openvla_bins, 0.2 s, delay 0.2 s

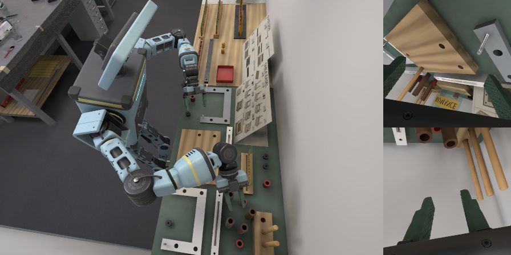R 166 289 752, 23 96 14, 97 -24 4, 38. L 27 -121 1184, 14 96 23, 86 -23 45, 110. Base. Camera 1084, -9 -52 -85

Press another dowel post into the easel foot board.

128 128 128 128 128 128 88 128 128 128 128 128 128 255 135 105 137
